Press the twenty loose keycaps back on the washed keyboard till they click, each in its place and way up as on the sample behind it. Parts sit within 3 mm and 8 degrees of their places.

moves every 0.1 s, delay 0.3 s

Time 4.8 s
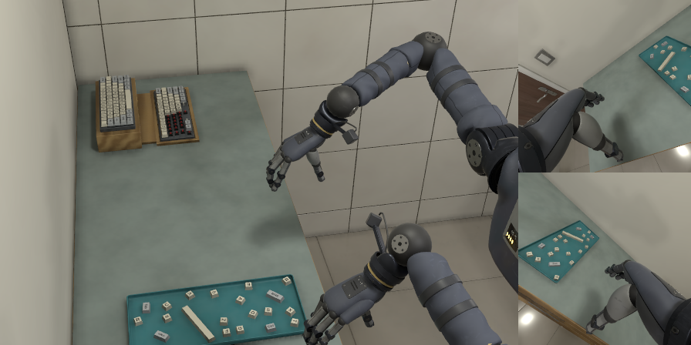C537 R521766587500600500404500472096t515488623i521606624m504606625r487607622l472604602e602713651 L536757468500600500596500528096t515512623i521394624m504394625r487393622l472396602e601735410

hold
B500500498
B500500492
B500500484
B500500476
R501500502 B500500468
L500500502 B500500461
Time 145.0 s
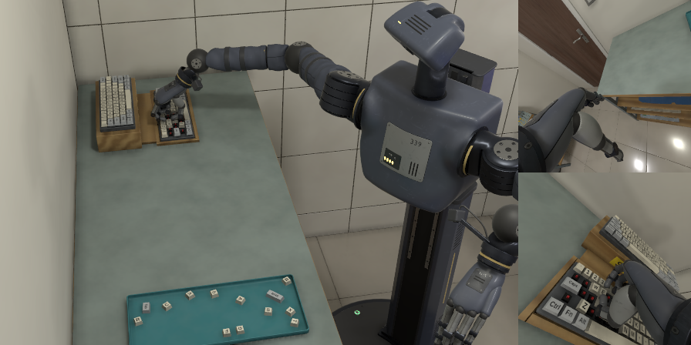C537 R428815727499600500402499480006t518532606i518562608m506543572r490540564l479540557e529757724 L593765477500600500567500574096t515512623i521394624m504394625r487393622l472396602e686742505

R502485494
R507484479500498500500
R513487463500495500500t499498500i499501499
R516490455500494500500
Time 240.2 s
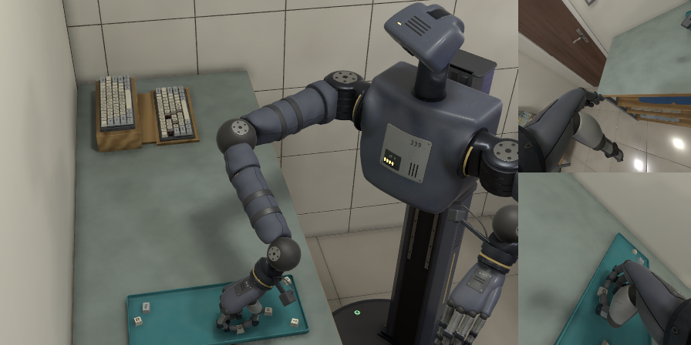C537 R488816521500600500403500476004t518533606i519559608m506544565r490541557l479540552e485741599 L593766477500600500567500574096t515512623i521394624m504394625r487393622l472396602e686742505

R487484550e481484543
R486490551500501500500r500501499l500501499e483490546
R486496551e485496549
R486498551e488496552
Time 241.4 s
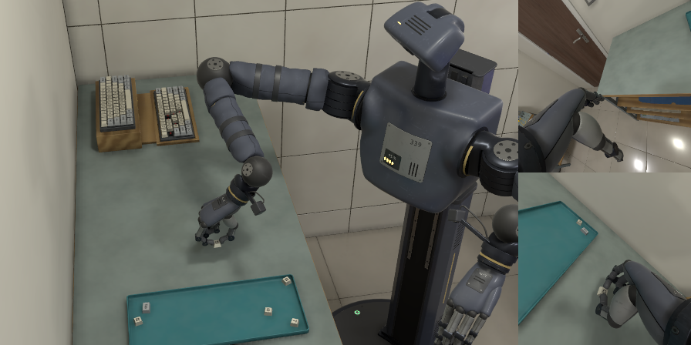C537 R471807582500600500403500478004t518533606i519559608m506545563r490543556l478542551e472734665 L593765477500600500568500574096t515512623i521394624m504394625r487393622l472396602e686742505

R486500552
R486501552
R486501552501501500500
R486500552e549523545
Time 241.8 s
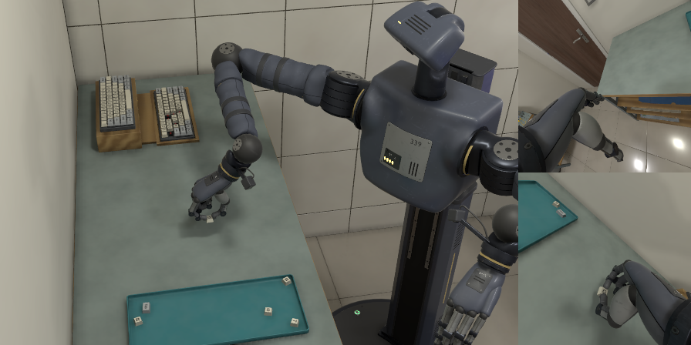C537 R465807605500600499402500478004t518533606i519559608m506545563r490543556l478542551e484741693 L593765477500600500568500574096t515512623i521394624m504394625r487393622l472396602e686742505

R486500552e552522540
R487500552500501500500e552518533
R486500552e549512527
R486500552e544507520
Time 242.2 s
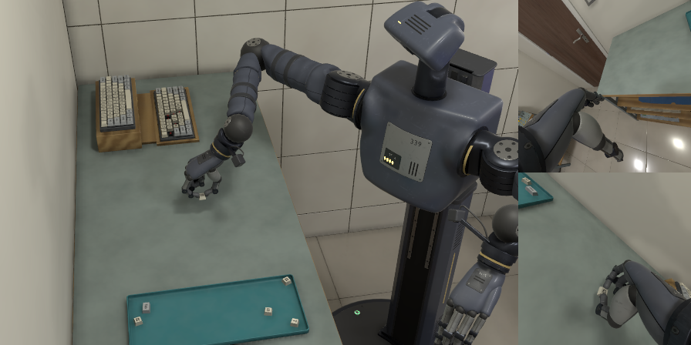C537 R459807628500600500402500479004t518533606i519559608m506545563r490543556l478542551e506750714 L593766477500600500567500574096t515512623i521394624m504394625r487393622l472396602e686742505

R486500552e541505516
R486500552e536502512
R486500552500501500500e529500508
R486500552e524498506
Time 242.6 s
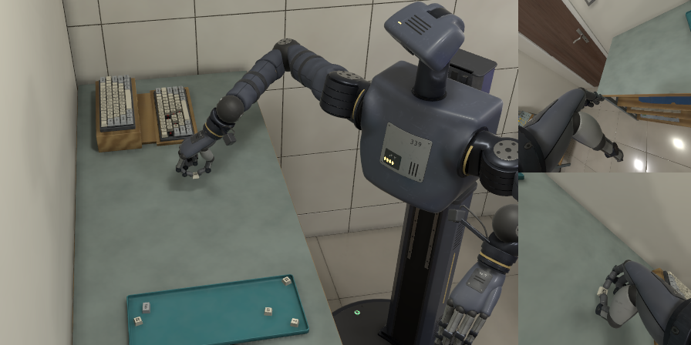C537 R453807651500600500402500480004t518533606i519559608m506545563r490543556l478542551e526754723 L593765477500600500567500574096t515512623i521394624m504394625r487393622l472396602e686742505

R486500551e520497505
R487500551e515498503
R487500552e511498502
R486500552501501500500e506499501
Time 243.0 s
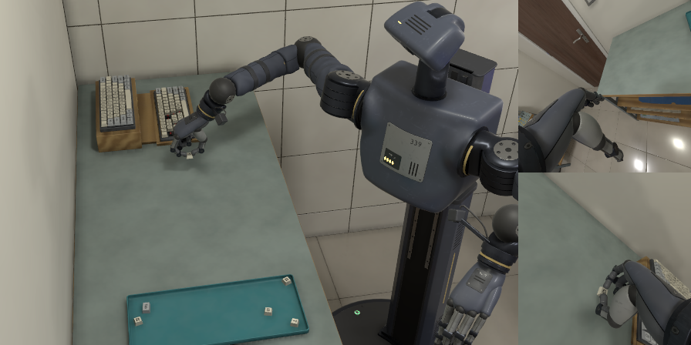C537 R447807674500600500402500481004t518533606i519559608m506545563r490543556l478542551e537754726 L593765477500600500567500574096t515512623i521394624m504394625r487393622l472396602e686742505

R486501551
R486501551
R486501552500501501500
R486503551e492506498
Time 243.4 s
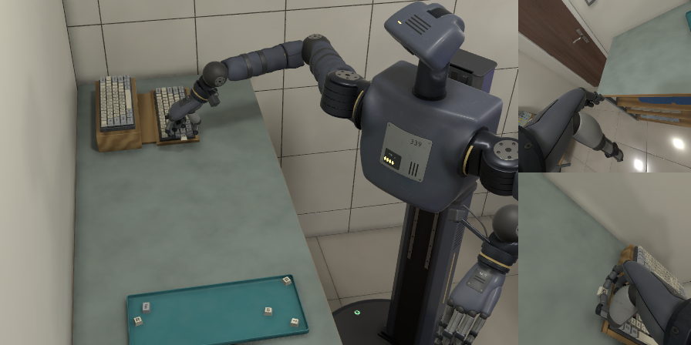C537 R441807697501600500402501482004t518533606i519559608m506545563r490543556l478542551e540753727 L593765477500600500567500574096t515512623i521394624m504394625r487393622l472396602e686742505

R486506550e487510496
R487509548e483510495
R488511544e482509494
R492509533
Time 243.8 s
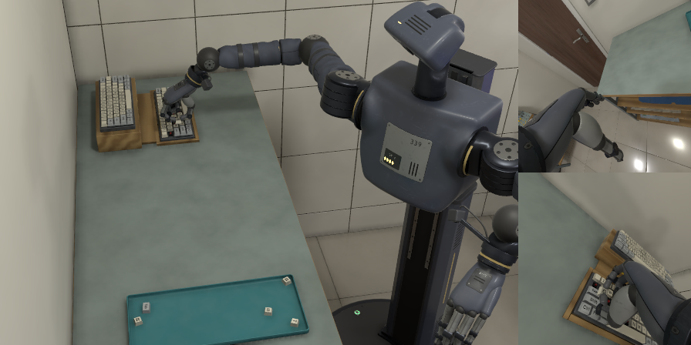C537 R435808720500600499402500483004t518533606i519559608m506545563r490543556l478542551e537755726 L593765477500600500567500574096t515512623i521394624m504394625r487393622l472396602e686742505

R495505521
R498502510
R500501504
R500500501
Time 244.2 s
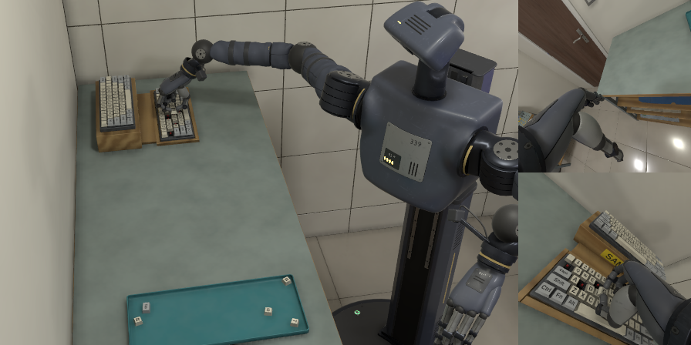C537 R430812737500600499402500483004t518533606i519559608m506545563r490543556l478542551e530758724 L593765477500600500567500574096t515512623i521394624m504394625r487393622l472396602e686742505

hold
hold
hold
R500502500500502499500
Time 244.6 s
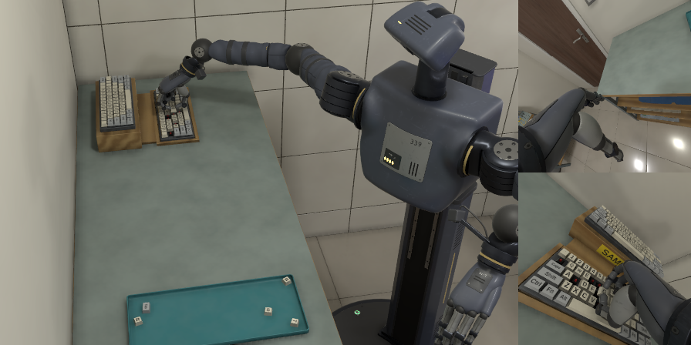C537 R430812738500600500402500483004t518533606i519559608m506545563r490543556l478542551e529758724 L593765477500600500567500574096t515512623i521394624m504394625r487393622l472396602e686742505

R501504500
R501505500500501500500
R500506500
R500505500
R500504500
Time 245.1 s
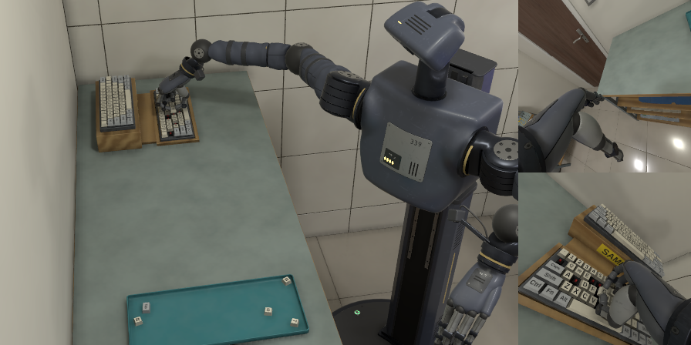C537 R430814738500600500401500485004t518533606i519559608m506545563r490543556l478542551e529759724 L593765477500600500567500574096t515512623i521394624m504394625r487393622l472396602e686742505

hold
R500501500t500503499i501495498
Rt500501499i500498499
Rt500499500i500501500
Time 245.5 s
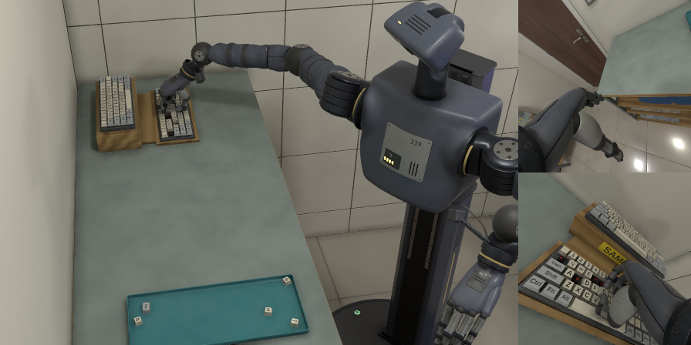C537 R430815738500600500401500485004t518533606i519559608m506545563r490543556l478542551e529759723 L593765477500600500567500574096t515512623i521394624m504394625r487393622l472396602e686742505

Rt500498500i500502500
Ri500502500
Rt500499500i500502500m500500502r500499502l500499501
hold
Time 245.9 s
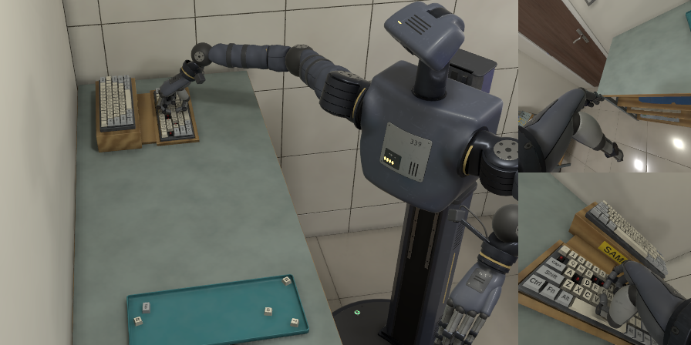C537 R430816738500600500401500485005t518533606i519560608m506545563r490543556l478542551e529759723 L593765477500600500567500574096t515512623i521394624m504394625r487393622l472396602e686742505

Rr500500501
Rt500501500m500499503r500500502l501499502
Ri499500500m500499505r500498503l501499504
Rm500499505r500498503
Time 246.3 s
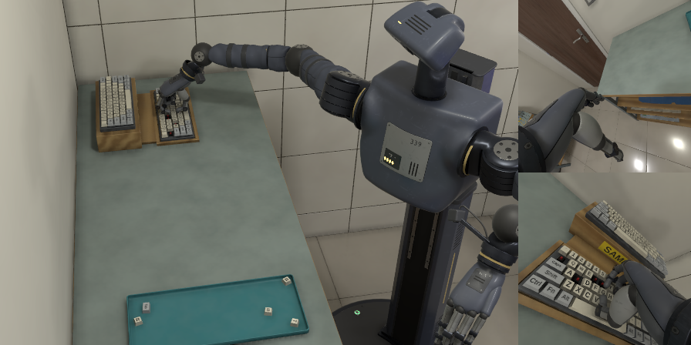C537 R430816738500600500401500485007t518531606i519562608m506545564r490542557l478541552e529759723 L593765477500600500567500574096t515512623i521394624m504394625r487393622l472396602e686742505

Rm500500504r500499503l500499503
R500498500m500500504l501499503
R501491498m500500502r500500502
R503484492500499500500t499500500m500500502r500500502l500500502
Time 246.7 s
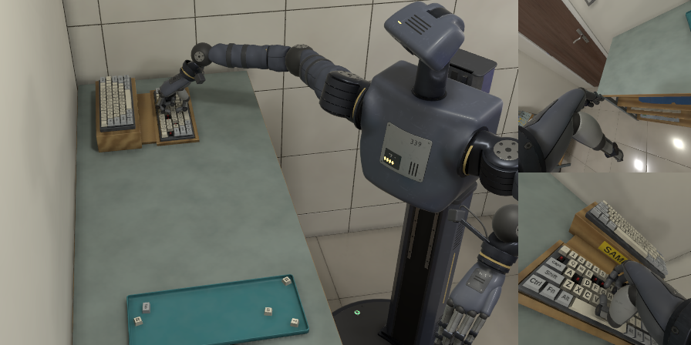C537 R430816738500600500401500485006t518532606i518562608m506543570r490540561l478540556e529759723 L593765477500600500567500574096t515512623i521394624m504394625r487393622l472396602e686742505

R508484477500497500500m500500502r500500502l500500502
R513487461500494500500t500498500i500502499r500500502
R515489452500493500500t500498500r500500502
R516492449500492500500i500501500
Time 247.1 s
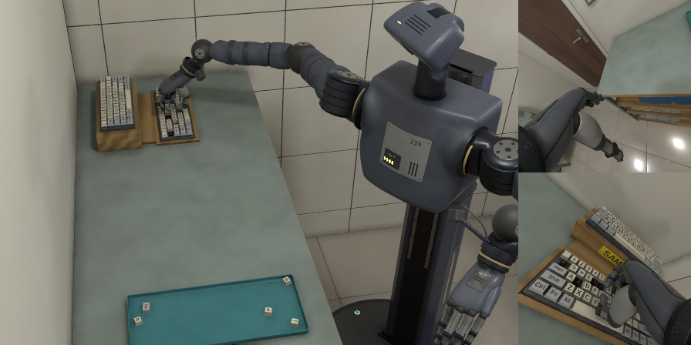C537 R432810733500600500402500483005t517532606i518562608m506543573r490540564l478539559e533757725 L593765477500600500567500574096t515512623i521394624m504394625r487393622l472396602e686742505

R517496448499492500500
R517499448499492500500e512499502
R517500448499492500500e507500501
R517500448499492499500e504498501
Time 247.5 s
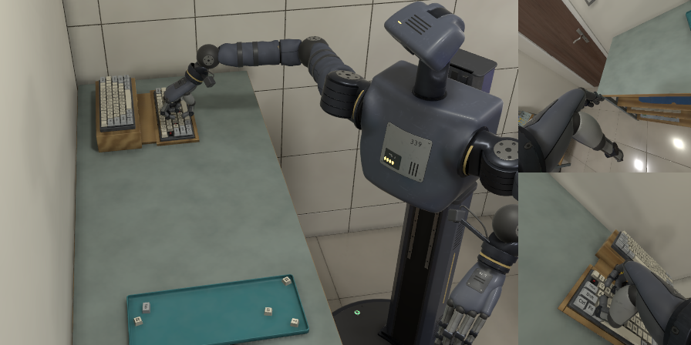C537 R439807711500600500404500471008t518530606i518564608m506543574r490540566l478539559e540754727 L593765477500600500567500574096t515512623i521394624m504394625r487393622l472396602e686742505

R517500448500492499500e499498500
R516500448500492500500e497499500
R516500448499492500500e493500499
R517500448499492499500e490500499
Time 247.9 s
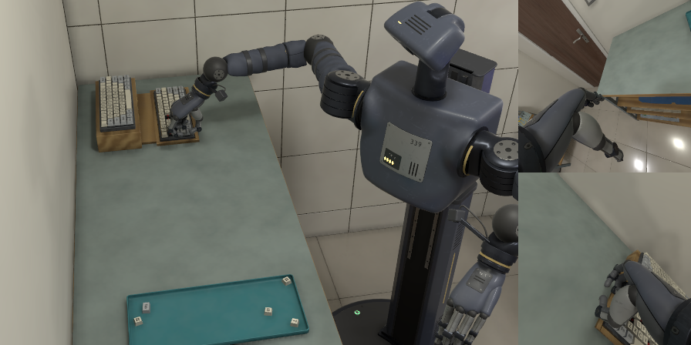C537 R446807688500600500408500460008t518530606i518564608m506543574r490540566l479539559e542753727 L593765477500600500567500574096t515512623i521394624m504394625r487393622l472396602e686742505

R518499448500492500500e486498498
R518500448500492500500e482498497
R518500448500492500500e478501495
R518500449499493500500e475502493
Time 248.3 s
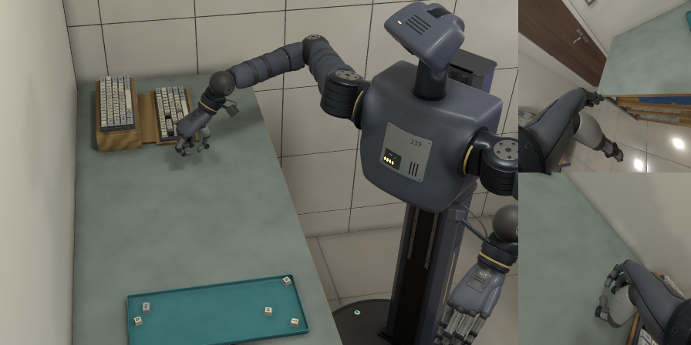C537 R454807665500600500414500449008t518530606i518564608m506543574r490540566l479539559e538753727 L593765477500600500567500574096t515512623i521394624m504394625r487393622l472396602e686742505

R519500449499493500500e470498491
R520500449500492499500e466497490
R520500449500492499500e461496485
R520500450500492500500e459494482
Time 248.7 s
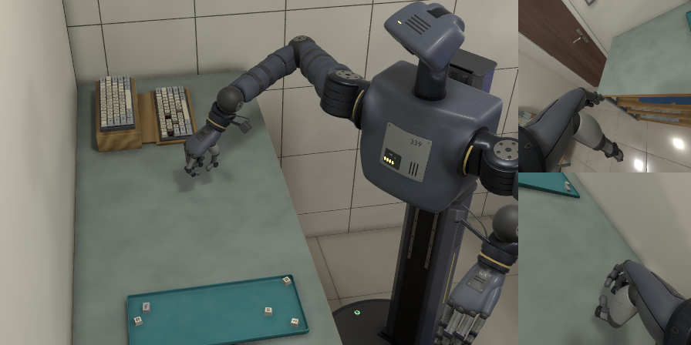C537 R463807640500600500421500438008t518530606i518564608m506543574r490540566l479539559e526753724 L593765477500600500567500574096t515512623i521394624m504394625r487393622l472396602e686742505

R521500450500492500500e456493477
R522499450499492500500
R522499450499492500500
R523500450500492500500
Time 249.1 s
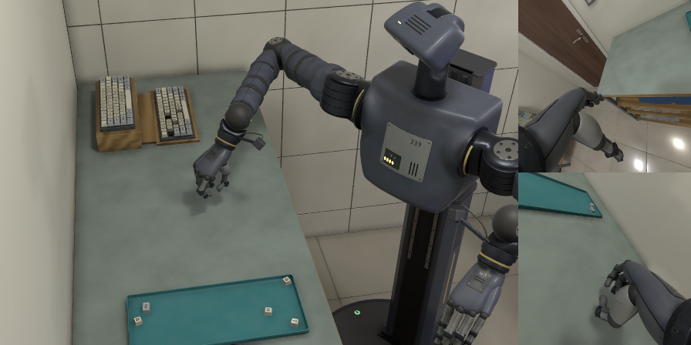C537 R471807620500600500428501430008t518530606i518564608m506543574r490540566l479539559e508750715 L593765477500600500567500574096t515512623i521394624m504394625r487393622l472396602e686742505

R524500450500492500500
R524500451500492500500
R524500451499492500500
R525500451499492500500e471483435
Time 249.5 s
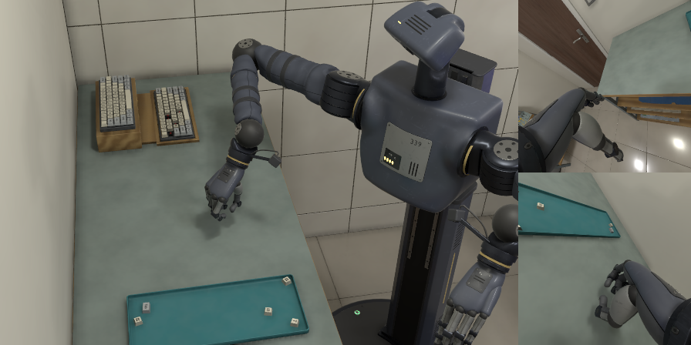C537 R481807598500600500437500422008t518530606i518564608m506543574r490540566l479539559e486742696 L593765477500600500567500574096t515512623i521394624m504394625r487393622l472396602e686742505

R526500452500492500500e477485434
R525499451500492500500e483488437
R525499451500493499500e490490436
R525499452499493500500e496492438
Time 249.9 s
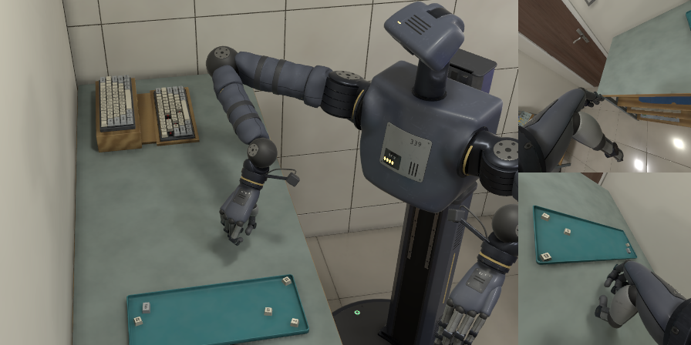C537 R494807574500600501449500414008t518530606i518564608m506543574r490540566l479539559e473735668 L593765477500600500567500574096t515512623i521394624m504394625r487393622l472396602e686742505

R525500452499492500500
R525502452500492500500
R525505452499492500500
R525510453499492500500e511505449
